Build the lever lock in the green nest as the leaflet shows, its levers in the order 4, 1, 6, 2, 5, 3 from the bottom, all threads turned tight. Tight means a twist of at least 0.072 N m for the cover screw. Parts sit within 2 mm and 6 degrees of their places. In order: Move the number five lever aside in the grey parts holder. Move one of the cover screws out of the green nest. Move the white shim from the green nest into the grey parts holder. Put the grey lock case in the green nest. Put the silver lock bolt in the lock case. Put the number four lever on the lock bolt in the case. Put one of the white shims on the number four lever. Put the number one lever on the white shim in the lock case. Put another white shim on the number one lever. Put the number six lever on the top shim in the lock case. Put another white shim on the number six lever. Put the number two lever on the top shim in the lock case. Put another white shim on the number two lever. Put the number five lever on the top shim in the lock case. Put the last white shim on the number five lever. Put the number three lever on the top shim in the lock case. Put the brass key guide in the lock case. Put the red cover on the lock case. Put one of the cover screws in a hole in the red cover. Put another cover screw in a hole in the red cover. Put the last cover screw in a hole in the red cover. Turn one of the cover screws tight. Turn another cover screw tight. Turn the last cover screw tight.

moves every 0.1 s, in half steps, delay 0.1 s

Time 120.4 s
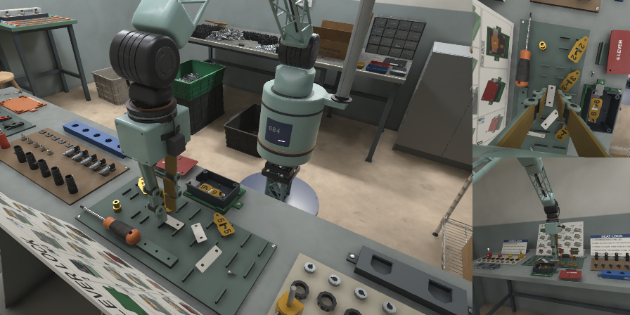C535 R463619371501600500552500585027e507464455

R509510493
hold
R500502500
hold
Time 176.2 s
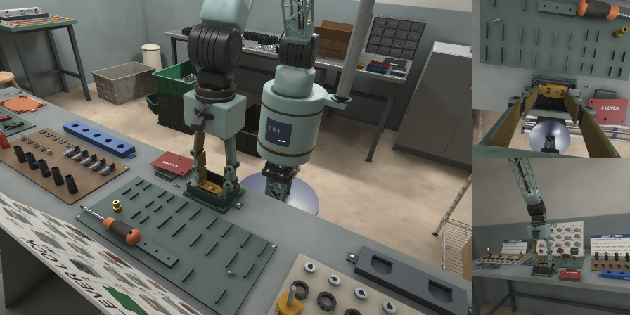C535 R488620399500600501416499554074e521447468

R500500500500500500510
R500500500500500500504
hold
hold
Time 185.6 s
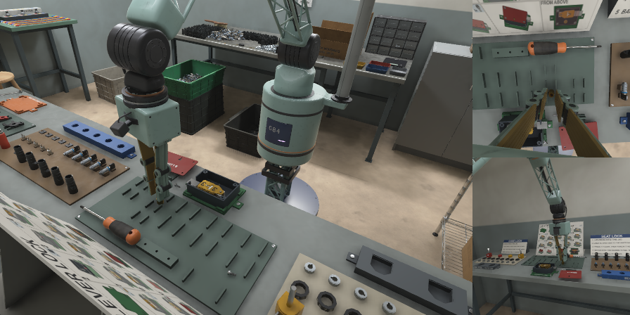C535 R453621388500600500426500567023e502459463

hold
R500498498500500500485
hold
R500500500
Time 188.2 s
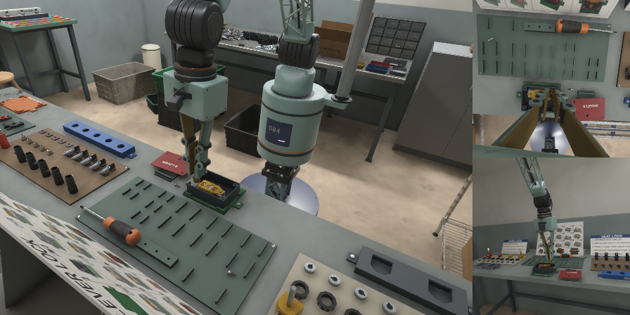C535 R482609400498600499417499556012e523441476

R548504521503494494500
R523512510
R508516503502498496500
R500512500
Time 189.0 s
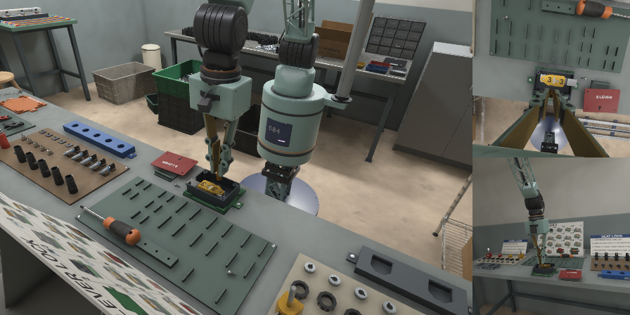C535 R491612404500600501415500552012e525440476

R500512500
R500516498498500500500
R500516498
R500514500
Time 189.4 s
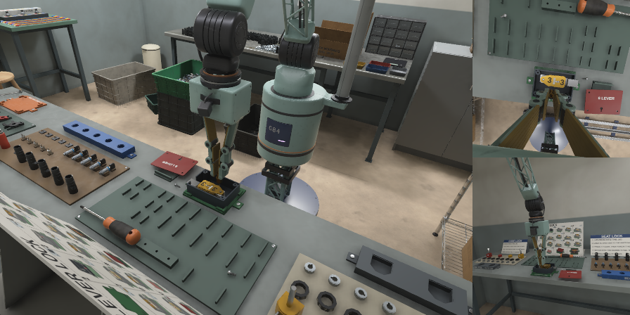C535 R491615404500600500415500552012e524442474

R500514500
R500514500500500502500
R500514500
R500512500
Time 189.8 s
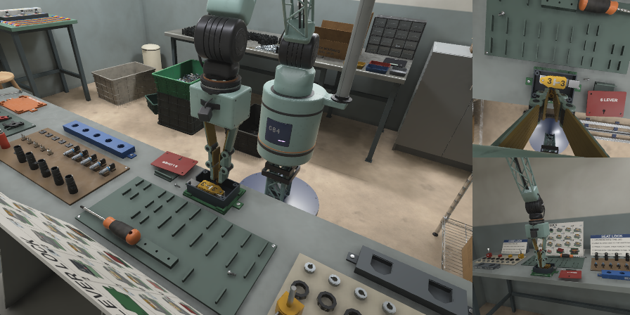C535 R491618404500600500415500552012e524443473

R500512500
R500512500
R500510500
R500504500
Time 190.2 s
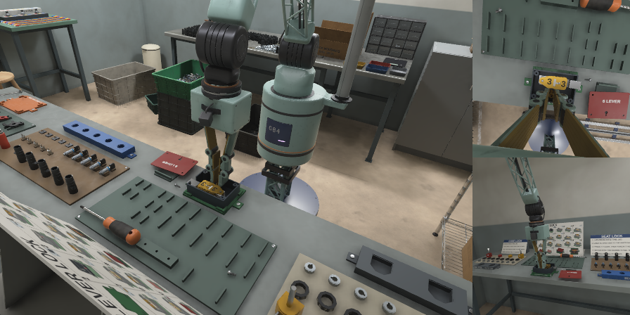C535 R491620404500600500415500552012e523444471

hold
hold
R500502500500500500510
R500502500500500500504
hold
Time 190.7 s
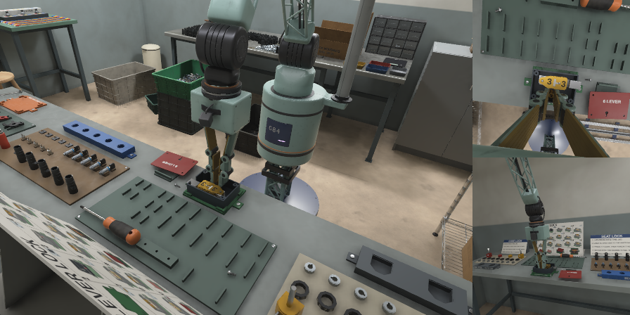C535 R491620404500600500415500552015e523444471

hold
hold
hold
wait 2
R498484502
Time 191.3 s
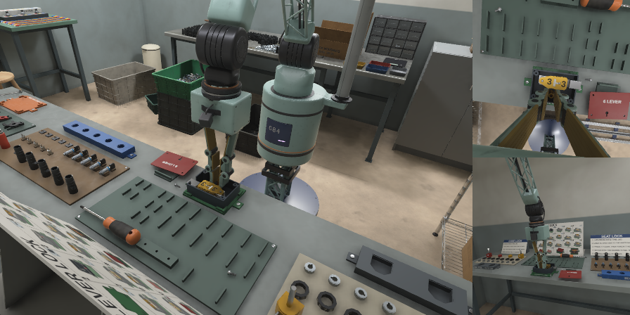C535 R491621404500600500415500552016e523444471

R493468505500500500540
R474466520500498500540
R450480535500496500540
R424494555500494498540
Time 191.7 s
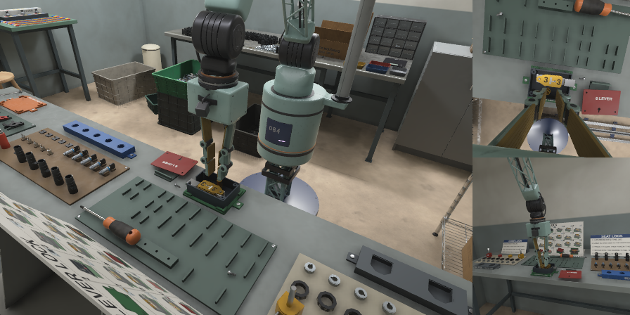C535 R486615408499600500414500551041e521441477

R409502570500492500540
R400508575500492500540
R405506573502492502540
R418506562502494502540
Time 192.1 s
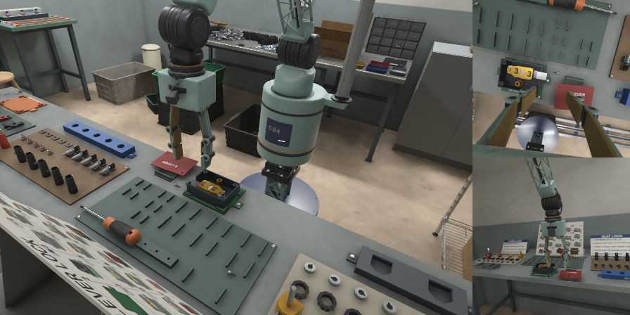C535 R468615421501600498411502546091e512440483

R437510550502496502527
R461514530504498504500
R480518516504498504500
R495522506
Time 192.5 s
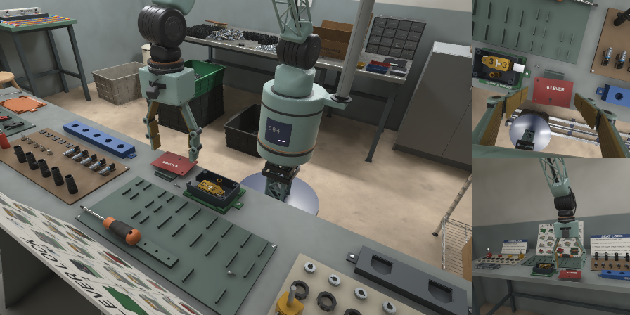C535 R455618430501600499410501544125e503442488

R500522502
R500514498
R500504500
hold
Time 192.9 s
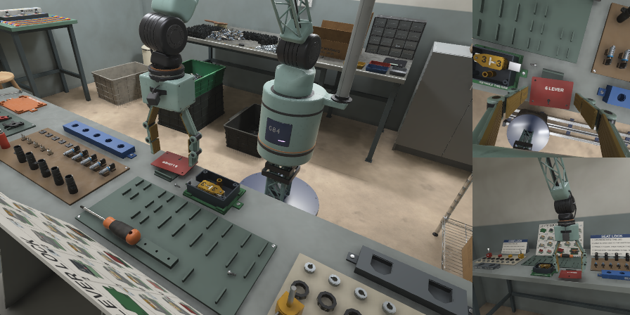C535 R455621430500600500410500543125e502443486

hold
hold
R500512500
R500524500
R500528500
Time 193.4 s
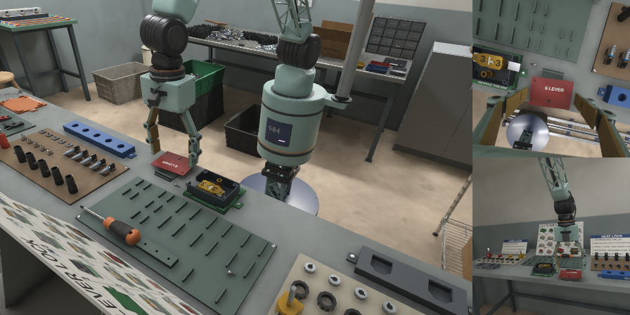C535 R455624430500600500410500543125e501444485

R500522500
hold
R500504500
hold
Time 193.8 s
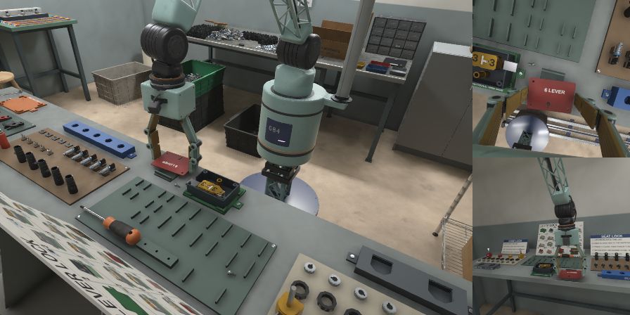C535 R455627430500600500410500543125e500446483

R500500500500500500487
hold
hold
hold
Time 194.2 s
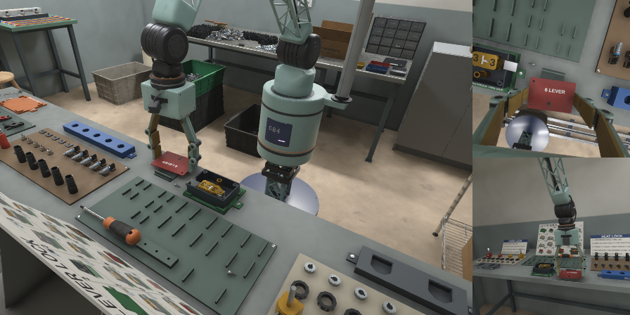C535 R455627430499600500410500543120e500446483

hold
R500500500500500500491
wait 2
R500484500
R502468498
R509458491
R520460480500502500500
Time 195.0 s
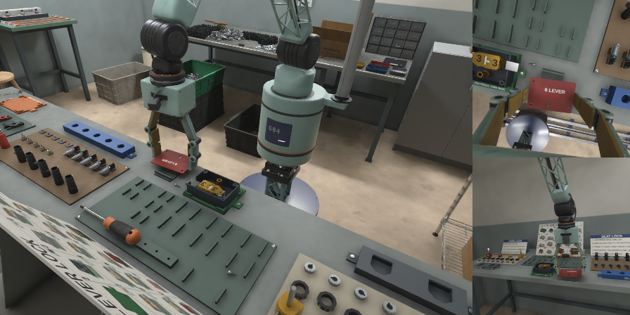C535 R456622430499600499410500543119e502443486

R542468460502504500500
R564478438502506498500
R580488421500506498500
R584492418498506498500
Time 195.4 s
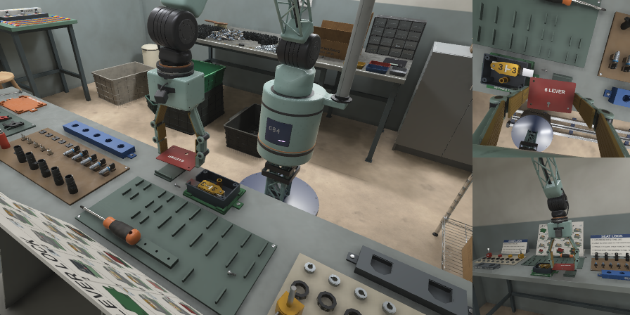C535 R466616420499600501412499547119e512442481

R584494418498508498500
R578496425498508498500
R560498441
R540504462496502498500
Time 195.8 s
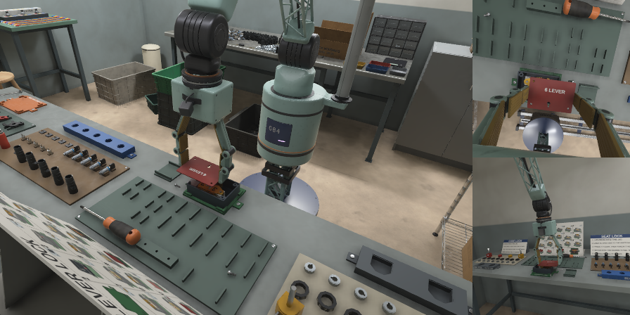C535 R483615403498600502414498551119e521444472

R520512480
R507516493
R500510500
hold
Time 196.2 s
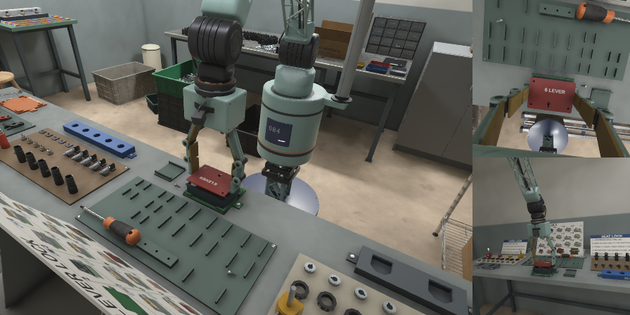C535 R487618400499600500415499552119e522445470

hold
hold
R500504500500502500500
R500510500
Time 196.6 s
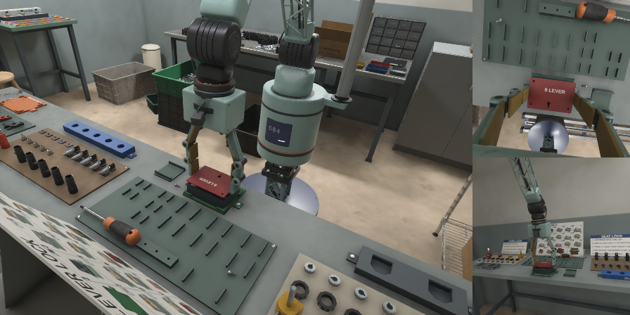C535 R487618400500600500415500552119e522445470

R500512500
R500510500
hold
hold
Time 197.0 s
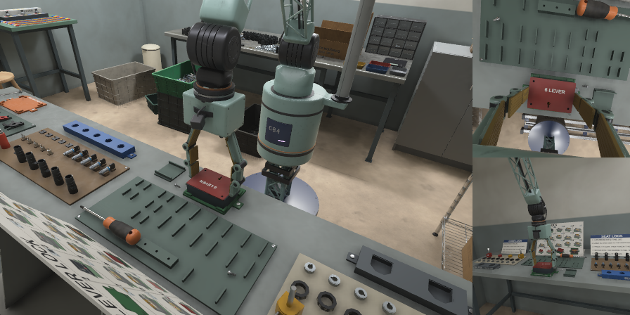C535 R487620400500600500415500553119e521446469

R500502500500500502510
R500502500500500502507
hold
hold
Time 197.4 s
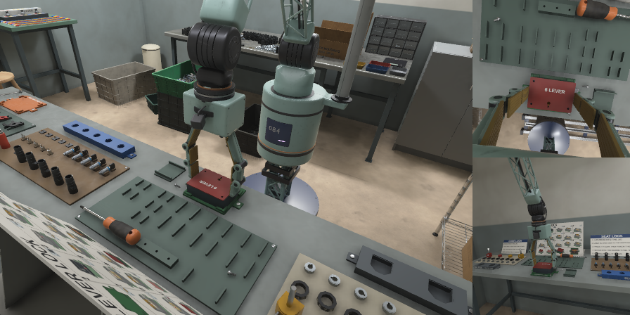C535 R487620400499600499415500553130e521446469

hold
hold
hold
hold
R500484500
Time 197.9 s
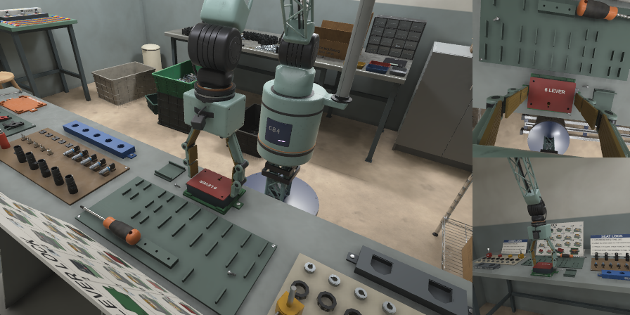C535 R487620400499600500415500553127e521446469

R498470502500504498460
R492462503501514494460
R483470504503524488460
R471482509506542478460
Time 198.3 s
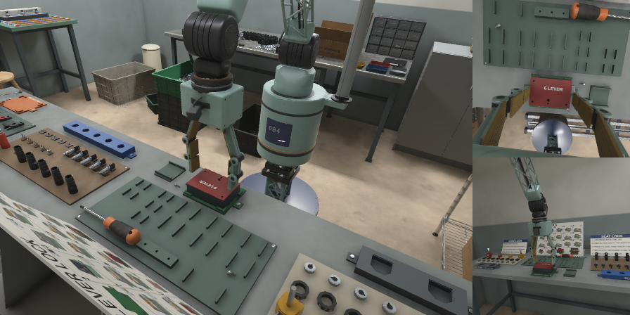C535 R486613400503600500421502561101e520444473

R459494512507558469460
R452502514508566463460
R454502514508566459460
R454502514508564457460
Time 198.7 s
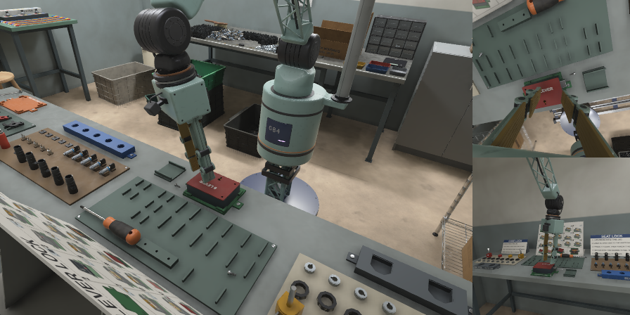C535 R478613403524597500452512587050e508448474

R452502514506562454500
R452500514507562452500
R452500514505560450500
R452500514505558446500
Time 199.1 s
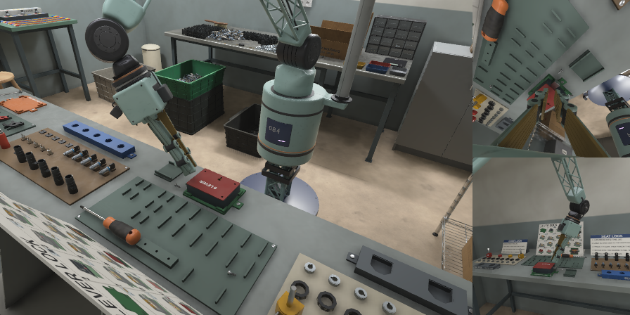C535 R467612406555583486507513599018e481461478

R455502512503554446500
R461512510501546452500
R471520509500534460500
R483532504500520476500
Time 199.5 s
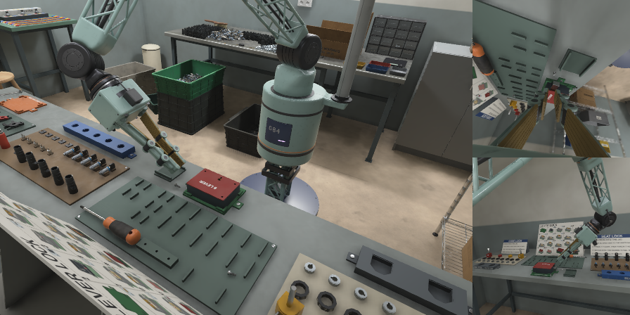C535 R459613408570564468539503592018e465471483

R494540501
R504536500
R500528500
R500514500
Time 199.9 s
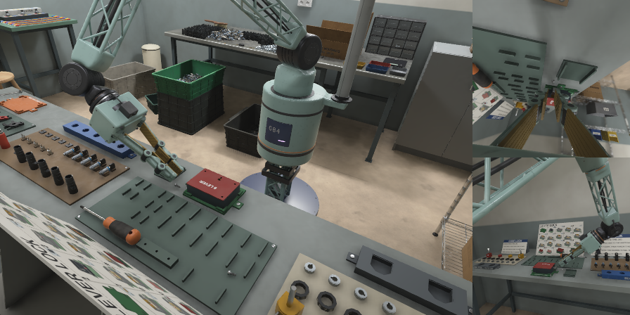C535 R458621408573558464544500590018e457481482

hold
hold
R500500500
hold
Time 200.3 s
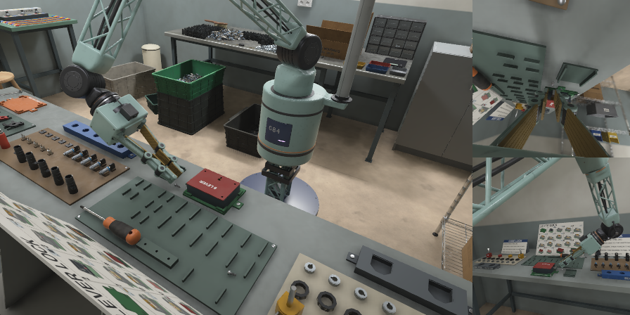C535 R458622408573559464544500590018e457481482

hold
R500508500500498500500
R500518500498494500500
R500522500
R502518502500498500500
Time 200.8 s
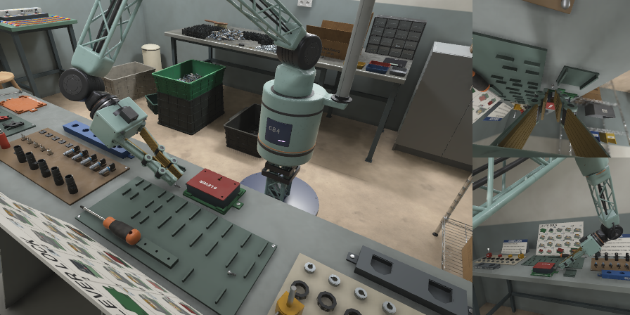C535 R458625408574558466542500591018e455484481

R502516502
R500514500
hold
R500502500500500500482
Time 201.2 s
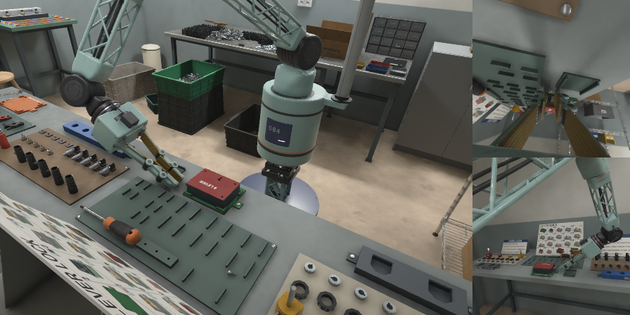C535 R458627408574558466542500591018e455485480

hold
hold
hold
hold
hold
